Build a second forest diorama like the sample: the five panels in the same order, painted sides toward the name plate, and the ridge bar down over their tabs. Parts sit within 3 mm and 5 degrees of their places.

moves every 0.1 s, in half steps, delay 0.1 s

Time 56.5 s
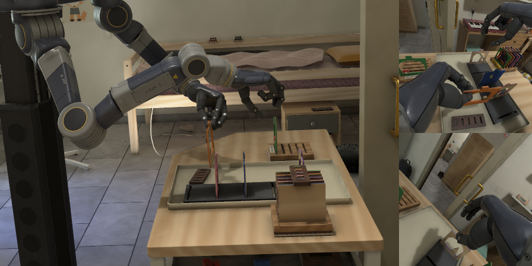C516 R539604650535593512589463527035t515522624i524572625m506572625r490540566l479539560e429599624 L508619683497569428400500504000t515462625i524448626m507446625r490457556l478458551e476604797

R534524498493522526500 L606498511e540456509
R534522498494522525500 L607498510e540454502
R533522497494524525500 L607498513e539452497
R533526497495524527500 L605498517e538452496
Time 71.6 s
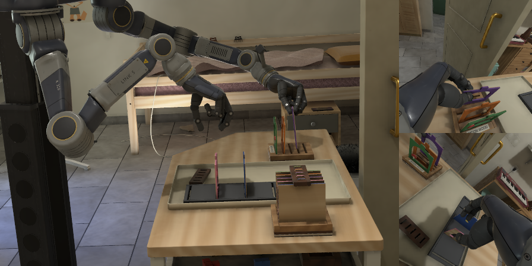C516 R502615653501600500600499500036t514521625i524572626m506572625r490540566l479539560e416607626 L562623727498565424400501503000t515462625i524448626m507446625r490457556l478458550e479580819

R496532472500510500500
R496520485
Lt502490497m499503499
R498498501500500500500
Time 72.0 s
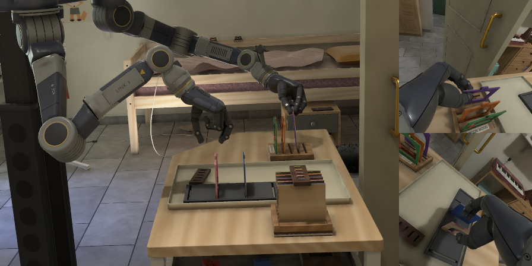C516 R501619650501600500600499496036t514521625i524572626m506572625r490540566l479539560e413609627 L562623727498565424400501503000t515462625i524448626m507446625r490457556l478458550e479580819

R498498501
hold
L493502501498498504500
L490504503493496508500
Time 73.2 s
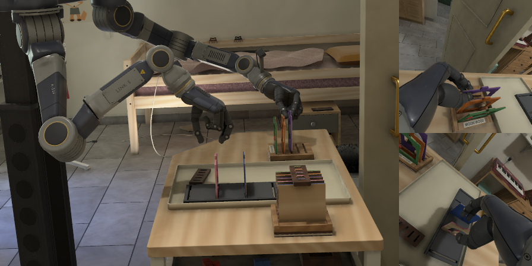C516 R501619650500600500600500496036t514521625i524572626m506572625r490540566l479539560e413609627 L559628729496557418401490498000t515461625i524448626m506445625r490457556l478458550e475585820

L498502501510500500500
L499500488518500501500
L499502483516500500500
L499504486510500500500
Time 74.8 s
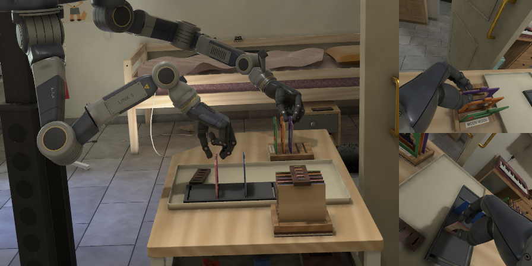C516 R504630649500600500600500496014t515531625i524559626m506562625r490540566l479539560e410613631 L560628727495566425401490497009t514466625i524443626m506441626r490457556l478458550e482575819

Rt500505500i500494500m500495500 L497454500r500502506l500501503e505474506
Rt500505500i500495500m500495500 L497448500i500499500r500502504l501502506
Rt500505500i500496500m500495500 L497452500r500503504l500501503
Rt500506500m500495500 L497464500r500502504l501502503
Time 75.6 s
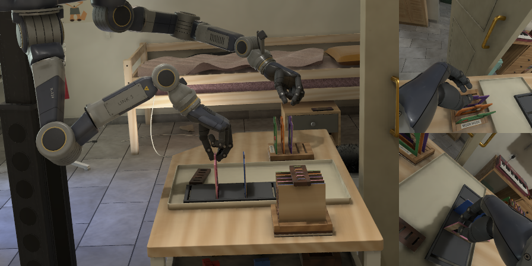C516 R504631649500600500600500496001t515537625i524552626m506553625r490540566l479539559e410613632 L560615727495566425401489497009t514466625i524441626m506441625r490461564l479461559e482568821

Rt501511497i499494498r500500497l501500497 Lr500499501
Rt501510497r500500497 Lr500499501
Rt501509497m500497498r500500497l501501497 Lr500500501
R497496500r500500497 L496496498500502500500t501503500i500497500m500497500
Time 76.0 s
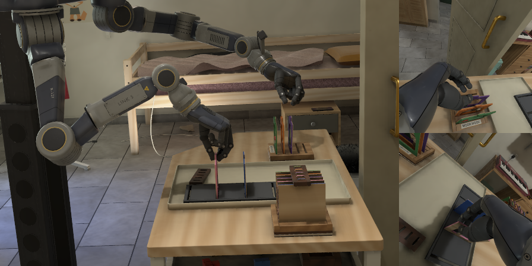C516 R504631649500600500600500496000t515538625i525552626m506554625r490540562l480539556e410613632 L560615727495566425401489497009t514466625i524441626m506441625r490460566l479461559e482568821

R497484500 L488486494502506499500t501511500i500489500m500488500
R498468501m499498499r500500497l500500498 L480478491503512498500t500513500i500487500m500487500
R499454508500498500500 L477474490504520499500
R499444518500494500500e535470473 L479476489504526499500
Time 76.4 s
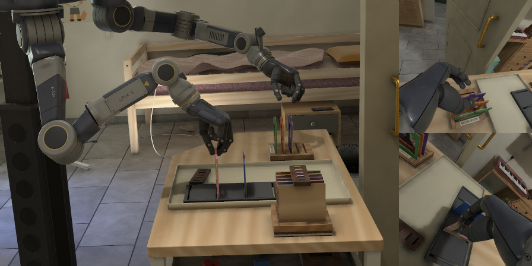C516 R504624650500600500600500496000t515538624i525552626m506554625r491540559l479540553e413611629 L556611725489568427401490506034t515477625i524429626m506429625r490460566l479461559e482567821

R498446532497482500500i498494498r500501498l500501498 L481476489503528498500
R496458544494470499500 L483478491505530496500
R494468548494466499500 L481478489505530496500e513504484
R493474546494466499500r499502499l500501499 L481476489505530496500e515500483
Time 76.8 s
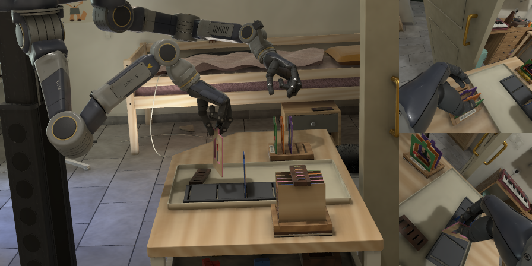C516 R504615659501600497599500516000t515538624i524552626m506554625r491541557l479541551e419605625 L552607723475571434404492528036t515479625i524428626m506428626r490460566l479461559e483569820

R492478545494466499500 L480474491505532496500e515500483
R492480545496464498500 L480476491505530496500e516498482
R492480545496464498500 L480478488503530495500e520498477
R493482543496466498500 L480478488503532495500e520494477
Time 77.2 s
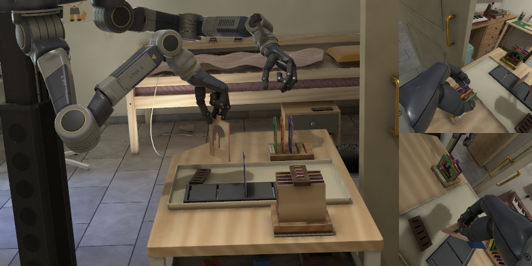C516 R503611668503600494592500539000t515538624i524551626m506554625r490542556l478542551e423602624 L548602722464574443412493547036t515479625i524428626m506428626r490460566l479461559e485568817

R493484543495466497500 L481478489502530496500
R492482542496464495500 L481478489502530496500
R491482540498464497500 L480476488503530495500
R491484537498466497500 L479476489503530495500
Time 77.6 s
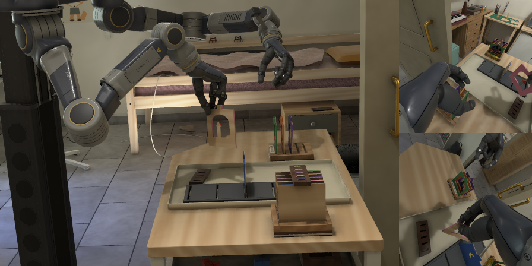C516 R502607679508599491576500565000t515538624i524551626m506554625r490542556l478542551e430598623 L543597719453576456427495568036t515479625i524428626m506428626r490460566l479461559e490567811

R491482537496466495500 L479478489503530495500
R491482537496466495500 L479478489503530495500
R492482535496466495500 L479476489501530494500e522478470
R493484533499464496500 L480476488501532494500
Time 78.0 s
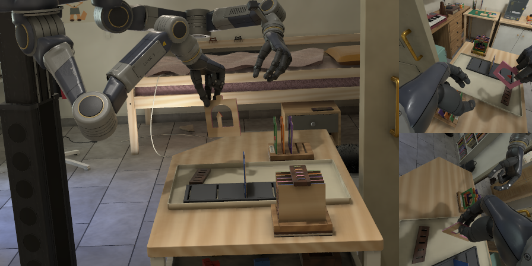C516 R501603687514599491556500583000t515538624i524551626m506554625r490542556l478542551e435594624 L539592717448579469445497584036t515479625i524428626m506428626r490460566l479461559e494563806

R495484532499464496500 L479478489501532494500
R495482532498466494500e525480503 L477478487501530494500
R494482531498466494500e524478504 L479478489501530494500
R495484529499464496500e525482509 L479476489501530494500
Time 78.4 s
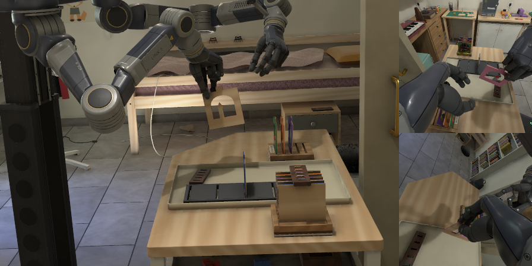C516 R500599694520598494531500595000t515538624i524551626m506554625r490542556l478542551e440590625 L535588715445582482467498594036t515479625i524428626m506428626r490460566l479461559e498560799

R497482528501466494500 L479476489501530494500
R497484528501466494500 L476478489499528496500
R500484528499470496500 L476478489499526496500
R500484528499476496500 L477478490499524496500
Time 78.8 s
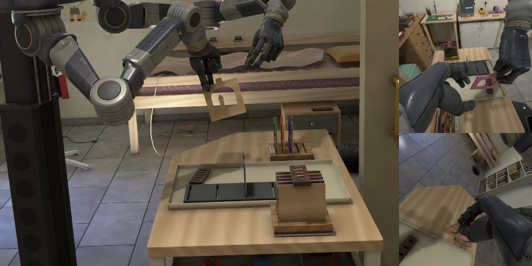C516 R500596701524597499506500600000t515538624i524551626m506554625r490542556l478542551e446587628 L530583713446584494488499599036t515479625i524428626m506428626r490460566l479461559e500557792

R501484530500482497500t503509497i498494497r500501500 L477474490499516496500
R502484529500490497500 L477476490500508497500
R501490517 L483486495500504500500
R499496506 L492494499
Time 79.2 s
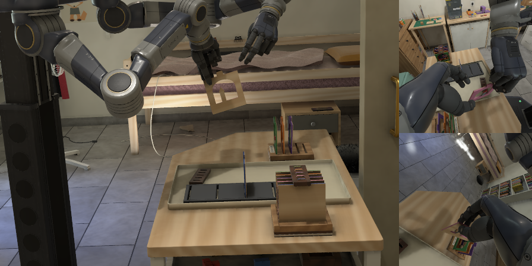C516 R501593706526597501497500600000t515538624i524551625m506554625r490543556l478542551e450584631 L527579712447585498497500600036t515479625i524428626m506428626r490460566l479461559e501555791

L496498498
hold
L496502498t500493500i500506500m500505500e498494501
L489520493497492502500t500492500i500507500
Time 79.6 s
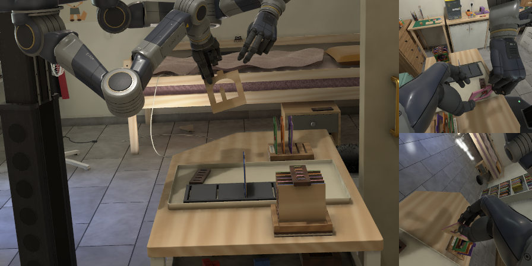C516 R502593707526597501497500600000t515538624i524552625m506554625r490543556l478542551e450584631 L526579712447585498497500600036t515479625i524428626m506428625r490460566l479461559e501555790

L481538489491486505500t500492500i500507500m500505500
L475542491491488505500t500494500i500507500m500506500
L475534494492490503500t500495500i500507500m500505500
L479526496t500494500i500507500m500506500
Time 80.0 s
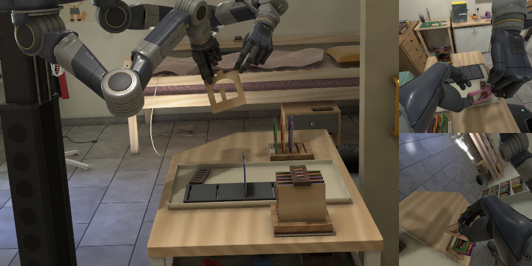C516 R501593707526597501497500600000t515538624i524552625m506554625r490543556l478542551e450584631 L522586710445583490489505599018t515469625i524437626m506435626r490460566l479461559e499561796

L485518497498498501500t500494499i500507499m500506499
L490508497t500494499i500507499m500506499
Lt500495500i500507500m500505500
L497500500t500496500m500504500
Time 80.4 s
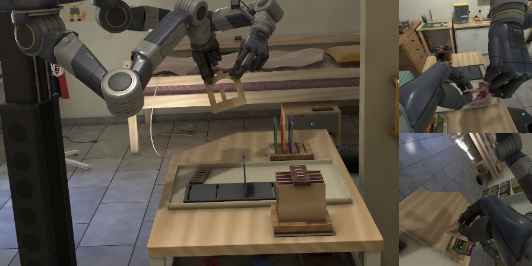C516 R501593707526597501497500600000t515538624i524552625m506554625r490543556l478542551e450584631 L520590709444582487487506599003t515462625i525446626m506443625r490460566l479461559e497565798

Lt500501500i499500499m500504500
Lm500505500
Lt501492498i499506498m500501499
Lt501486496i499509498m500501498r500500497l500499498
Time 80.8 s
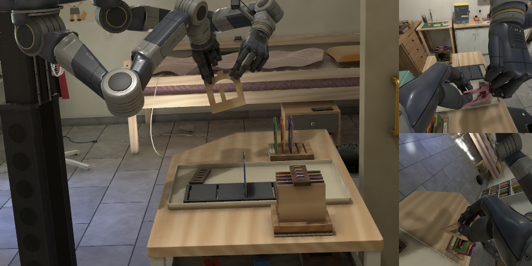C516 R501593707526597501497500600000t515538624i524552625m506555625r490543556l478542551e450584631 L520590709444582487487506599002t514464625i524446625m506447626r490460566l479461559e497566798

Ll501500497
Lm500503499r500500497l501500497
Lm500503499r500500497l501499497
Lt502489497r500500497l500500498
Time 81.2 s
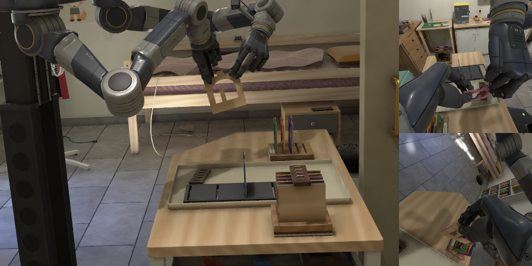C516 R501593707526597501497500600000t515538624i524552625m506555625r490543556l478542551e450584631 L520590709444582487486506599000t514462625i525448626m506446625r490460563l479461556e497566798

Lr500500497l500500498
Lr500500497l500500498
hold
hold
L496500501i497508497r499499498l500499498
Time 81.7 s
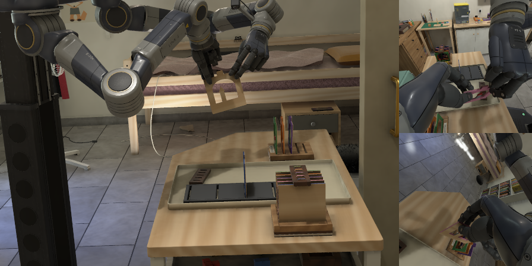C516 R501593707526597501497500600000t516538624i524552625m506555625r490543556l478542551e450584631 L520590709444582487486506599000t515462625i525448626m507446625r490460558l479460552e497566798

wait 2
Lr500498499l500499499
hold
Rt501504499i499496499m500498499
R497496500t499500500i500499500m500499500
R494490499t500498500i500501500m500501500
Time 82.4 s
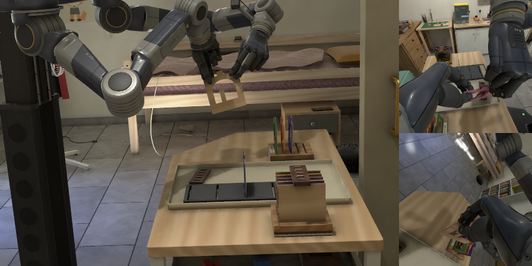C516 R501593707526597501497500600001t515538624i525552626m506555625r490543556l478542551e450584631 L520590709444582487486506599000t515462625i525448626m507446625r490458556l478459551e497566798

R493484498t500497500i500503500m500503500
R490472500t500497500i500505500m500504500 L505500496
R484458500t500493500i501511500m500508500r500499502l500499501 L519502492500498500500
R487462480502502499500t500486500i500518500m500515500r500500504l500498505 L534502488501492502500e510488477
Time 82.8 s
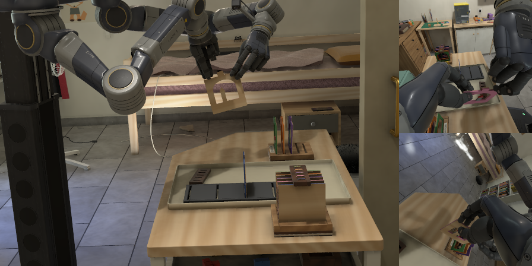C516 R500587707526596501497500600011t515533624i525558626m506561626r490543557l478541551e452581631 L522590708444582487486506599000t514462625i524449626m507445625r490458556l478459551e498566797

R493484449508508497500t500488500i499514500m500512500r500499504l500499504e470508468 L548504483501486502500e513486472
R495500430515516493500r500497504e444534458 L555504479500478503500e510494471
R495504423520522490500r500497504l501499504 L559506479501470504500t504488496r500499500e507498477
R495504425521526488500r500499505l501499504 L562506482501466504500e507496479
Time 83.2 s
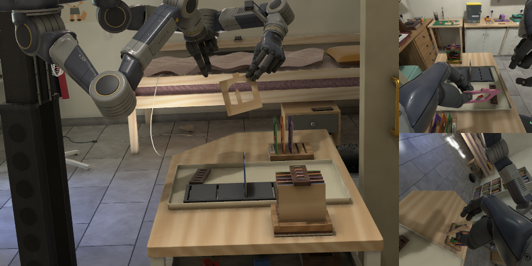C516 R499585695530595506506491599035t515522624i524572626m506572626r490540562l478540555e445584625 L533591705444580480473505596000t514462625i524449626m507445625r490458556l478459551e500564792

R494504428520526487500l501499504 L562506484498466504500
R495504430519526485500 L563506486498464504500
R497506431520526484500l500500501 L563508486498464504500
R497506428520526484500 L564508488498464504500
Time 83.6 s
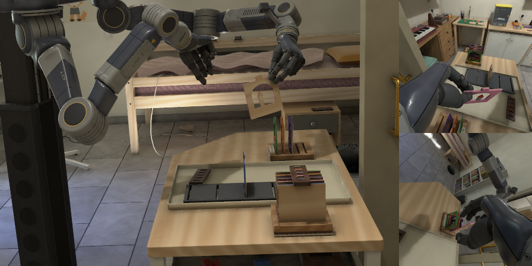C516 R499586677545588515526471592036t515521624i524572626m506572626r490540566l479539560e423601622 L550593700449578463445504584000t515462625i524449626m507445625r490457556l478459551e501564787

R495506430518526484500 L563506489498464504500
R495506430516526482500 L563506499498464504500e505494483
R495506430516526482500 L561508513498464504500e502494493
R495504433515526480500 L550506534497464502500e498500520
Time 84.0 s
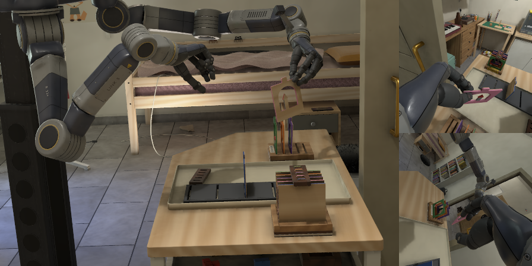C516 R499587663558580516537457582036t515521624i524572626m506572626r490540566l479539560e411610627 L563595698457576451427502568000t515462625i524449626m507445625r490457556l478459551e501563785

R495506433515526480500 L531504559495464504500
R495506433514524482500 L514504576495464504500
R495506435511522481500 L500508581497464502500
R496504440509518485500 L491520579497466502500
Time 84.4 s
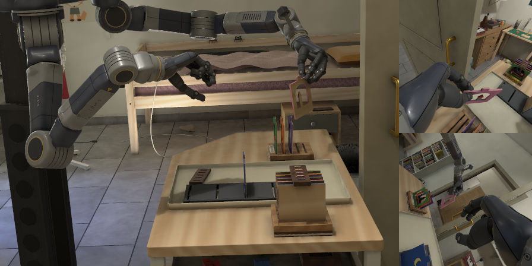C516 R499588647572569512544442568036t515521624i524572626m506572626r490540566l479539560e401618638 L570596711470573438411502545000t515462625i524449626m507445625r490457556l478459551e498565796

R499502447504510492500 L488534568495466504500e459516571
R500502462500504497500 L488550553495464504500e460510559
L486564537495466504500e466510544
L485570520494470502500
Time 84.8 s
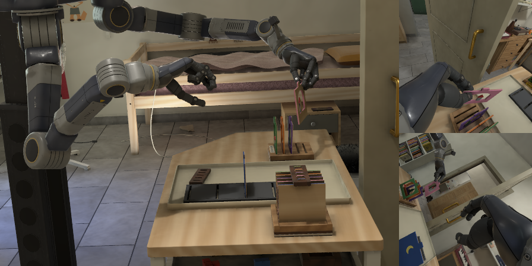C516 R499588637576564509545437563036t515521624i524572626m506572626r490540566l479539560e399620641 L568608726489570429401500516000t515462625i524449626m507445625r490457556l478459551e487569815

L487570510496476501500
L491564505498486501500
R497500500 L496548501500494500500
L497530500
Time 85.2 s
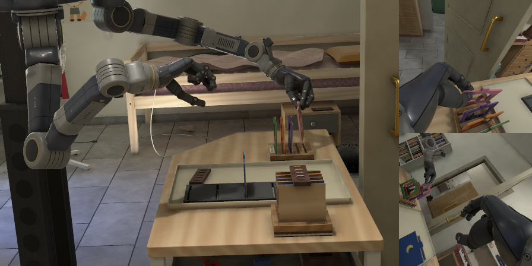C516 R499588638576564509545437564036t515521624i524572626m506572626r490540566l479539560e399620641 L567621727497568427400500504000t515462625i524449626m507445625r490457556l478459551e484572817

L497512500
hold
hold
hold
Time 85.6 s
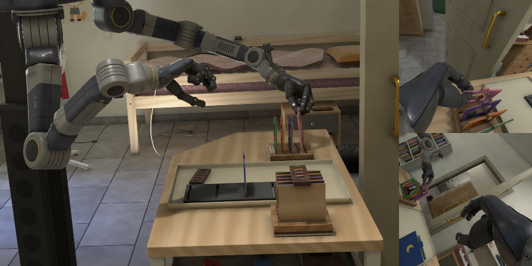C516 R499588637576564509545438564036t515521624i524572626m506572626r490540566l479539560e399620641 L567623727497568427400500504000t515462625i524449626m507445625r490457556l478459551e484575816

hold
hold
L500496500
Lt505489497i497508497
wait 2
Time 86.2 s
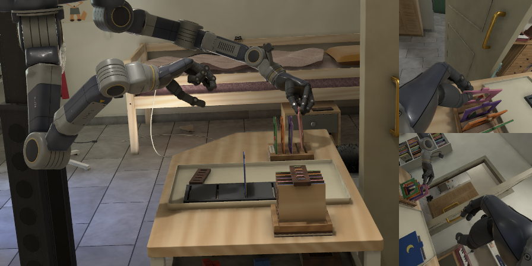C516 R499588637576564509545438564036t515521624i524572626m506572626r490540566l479539560e399620641 L568623727497568427400500504000t515462625i524449626m507445625r490457556l478459551e484575816

L494500502498496504500
L492504503495492507500
L491506505493490508500e501488504
L488506507492488509500
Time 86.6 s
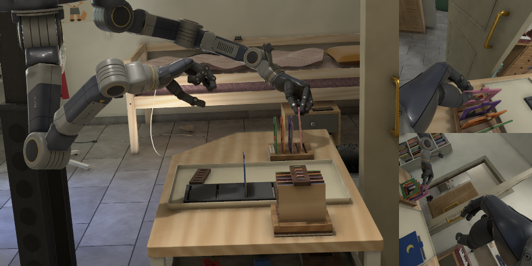C516 R499588637576564509545438564036t515521624i524572626m506572626r490540566l479539560e399620641 L567624727498566425400495499000t515462625i524449626m507445625r490457556l478459551e484573817

L488506507492488509500
L490506503493490508500
L492504503495492507500
L494502502497494505500
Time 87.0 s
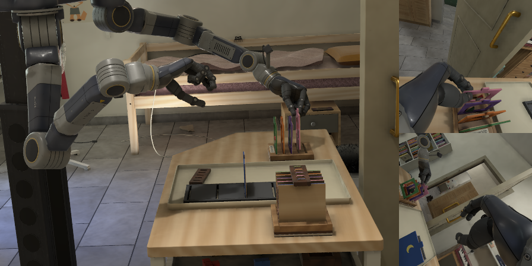C516 R499588637576564509545438564036t515521624i524572626m506572626r490540566l479539560e399620641 L565625729500562421401489491000t515462625i524449626m507445625r490457556l478459551e484571818

L496508501498496504500
L496514501
L497512505
L499504508501500502500
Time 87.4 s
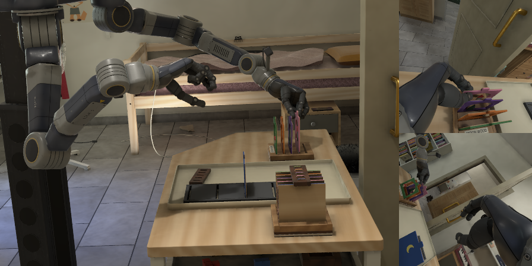C516 R499588637576564509545438564036t515521624i524572626m506572626r490540566l479539560e399620641 L565628729500561421401487489000t515462625i524449626m507445625r490457556l478459551e483572818

L500502500510500503500
L500502490518502501500e534450478
L498502484516502500500e529452479
L499504486510500500500e519474482
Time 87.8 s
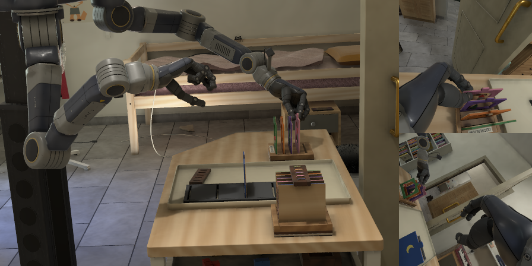C516 R499589637576564509545438564036t515521624i524572626m506572626r490540566l479539560e399620641 L565629728499568427402487489000t515462625i524449626m507445625r490457556l478459551e488564815

L498502491506500501500
hold
hold
hold
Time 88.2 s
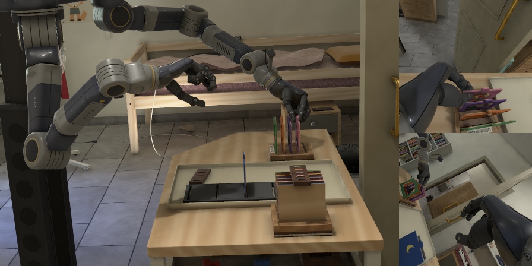C516 R499588638576564509545438564036t515521624i524572626m506572626r490540566l479539560e399620641 L565630727499570429402487489000t515462625i524449626m507445625r490457556l478459551e489563814

L497500500t503492497i499506498m499502499
Lt501497499i500502499m500501499
Lt500501500i500499500m500499500
L497498500t500502500i500498500m500498500
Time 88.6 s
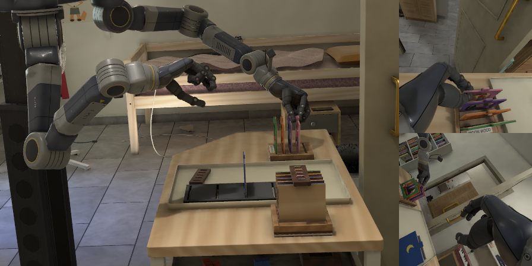C516 R499588637576564509545438564036t515521624i524572626m506572626r490540566l479539560e399620641 L565630727499570428402487489002t515463625i524448626m507445625r490457556l478459551e489563814

L497492500t500503500i499497500m500496500
L497484500t500504500i499496500m500496500
L497468500t500502500i499494500m500498500r500502503l500500503
L496452498r500503504l500501503
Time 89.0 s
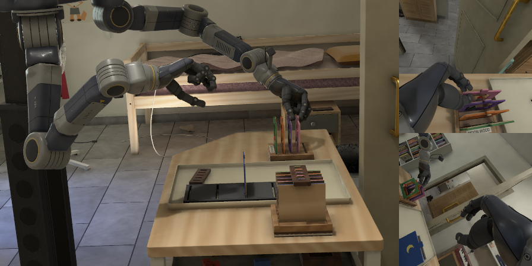C516 R499588637576564509545438564036t515521624i524572626m506572626r490540566l479539560e399620641 L565626727499570428402486489010t515467625i523444626m507440625r490458557l478459551e489562815

L488446484t500499499i501498499m500501500r500502506l501502506
L474448467l500501503e508466494
Re496498495 L458462444500502497500r500500502e511480489
L447478427499506496500t500499500r500500502l500500502e510512484
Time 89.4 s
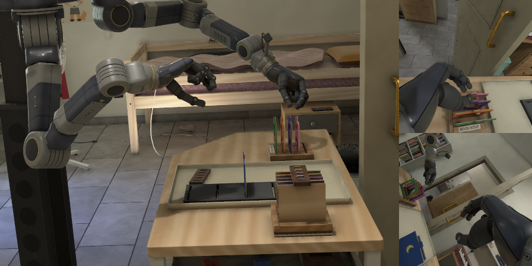C516 R499588638576564509545438564036t515521624i524572626m506572626r490540566l479539560e399619642 L560616720499570429401488489009t515466624i524442625m506441625r490460563l478460556e490555815

L443490418498506494500r500500502e511538479
L443494418498506494500r500500502e512544473
L441498419498506494500r500500502l501500502e514546463
L442500421498506494500e513548459
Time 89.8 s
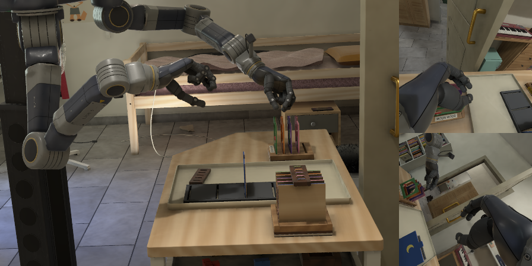C516 R499588637576564509545438564036t515521624i524572626m506572626r490540566l479539560e399620641 L548614702499569428401492494008t515465624i524442625m506441625r490460565l478460558e492564809

L442500421498506494500e514544453
L441500419499506496500e515540448
L441500419499506496500e515536442
L441502419498506494500e513532439
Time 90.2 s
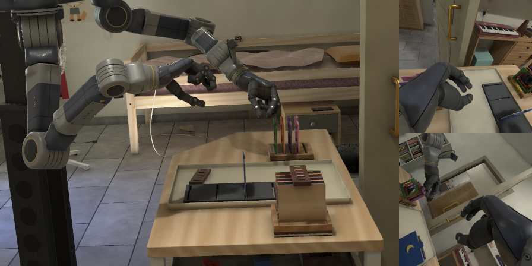C516 R499588637576564509545438564036t515521624i524572626m506572626r490540566l479539560e398620641 L536615686498569427400495498008t515465624i524442625m506441625r490460566l479460559e494572801

L442502421498506494500e510530436
L444502422498506494500e508528433
L449508428e505526435
L453514438498504497500e501522440
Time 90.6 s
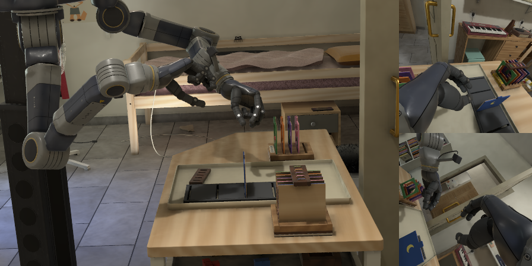C516 R499589637576564509545437564036t515521624i524572626m506572626r490540566l479539560e398620641 L523616666497568427400499503008t515465624i524442625m506441625r490460566l479460559e497580783

L467520458
L480524475
L490514490
hold
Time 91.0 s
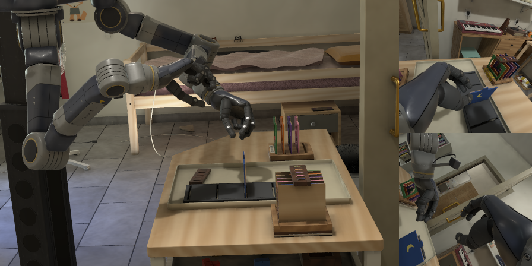C516 R499588637576564509545437564036t515521624i524572626m506572626r490540566l479539560e399620641 L518620659497567426400500504008t515465624i524442625m506441625r490460566l479460559e496584776

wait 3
R500500503 L500500503
hold
R498498504
R498498504
hold
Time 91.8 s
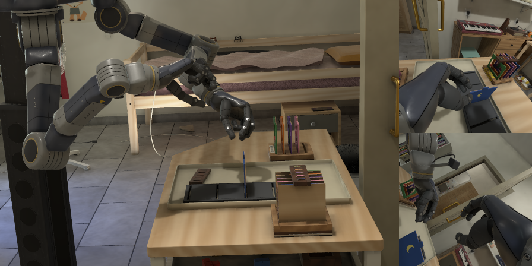C516 R499589638576564509545437564036t515521624i524572626m506572626r490540566l479539560e399620641 L518620659497567426400500504008t515465624i524442625m506441625r490460566l479460559e496584776

hold
Le486528501
Le467558500
Le458568498
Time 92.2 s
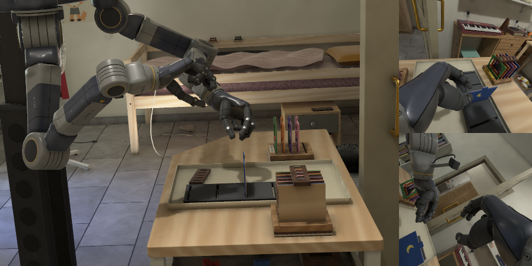C516 R499589638576564509545437564036t515521624i524572626m506572626r490540566l479539560e399620641 L518620659497567426400500504008t515465624i524442625m506441625r490460566l479460559e492590776

Le451568493
L498498501e450564488
Le449558484
Le447552481
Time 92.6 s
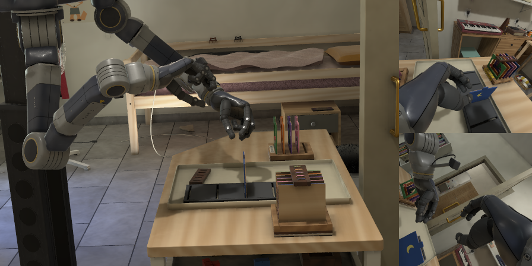C516 R499589638576564509545437564036t515521624i524572626m506572626r490540566l479539560e399620641 L518620659497567426400500504008t515465624i524442625m506441625r490460566l479460559e484601775

Le447546478
Le449542477
Le452536474
L500498503e453530473
